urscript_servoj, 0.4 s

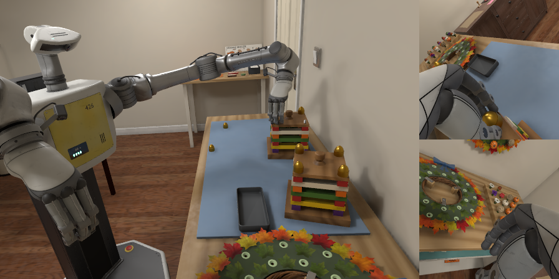R joints 94 95 -71 114 -96 76 -127, 545 -341 260, 0 0 -100, 98 -17 0, 30, tips 15 28 134, 25 73 135, 7 74 135, -11 74 132. L joints 76 72 -59 65 128 -91 -74, 667 442 171, 1 0 -100, -3 100 -1, 18, tips 16 -33 134, 25 -67 135, 6 -68 136, -12 -64 131. Torso joints 650. Base. Camera 928 -536 558, -45 79 -42, 88 47 -8
servoj([1.6352, 1.6518, -1.2455, 1.9911, -1.6737, 1.3210, -2.2091]) # right
rq_move(182) # right
set_thumb([0.015, 0.028, 0.134]) # right
set_index([0.025, 0.073, 0.135]) # right
set_middle([0.007, 0.074, 0.135]) # right
set_ring([-0.011, 0.074, 0.132]) # right
servoj([1.3284, 1.2501, -1.0341, 1.1418, 2.2305, -1.5921, -1.2900]) # left
rq_move(210) # left
set_thumb([0.016, -0.033, 0.134]) # left
set_index([0.025, -0.067, 0.135]) # left
set_middle([0.006, -0.068, 0.136]) # left
set_ring([-0.012, -0.064, 0.131]) # left
set_torso([0.650])
set_base([0.000, 0.000, 0.0000])

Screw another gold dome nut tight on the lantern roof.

servoj([1.6346, 1.6533, -1.2455, 1.9920, -1.6728, 1.3199, -2.2093]) # right
rq_move(181) # right
servoj([1.3563, 1.2031, -1.0484, 1.0672, 2.2309, -1.6829, -1.3954]) # left
rq_move(205) # left
set_thumb([0.016, -0.032, 0.134]) # left
set_index([0.025, -0.068, 0.135]) # left
set_middle([0.006, -0.070, 0.135]) # left
set_ring([-0.012, -0.065, 0.131]) # left
set_base([0.000, 0.000, 0.0001])
